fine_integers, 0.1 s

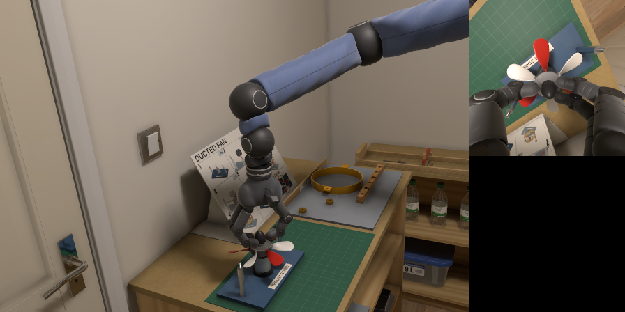R 755 -76 104, 4 3 -100, 72 69 4, 27, tips 0 -25 159, 15 24 161, -15 24 161. Base. Camera 359 820 705, 42 -84 -35, -91 -41 -10
75536,-7595,10411,12255,28665,585,2685,0,-2540,15853,1517,2412,16051,-1517,2378,16064,0,0,0

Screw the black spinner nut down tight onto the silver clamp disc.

75651,-7592,10546,6064,30725,690,2733,0,-2530,15855,1517,2447,16054,-1517,2389,16055,0,-2,3
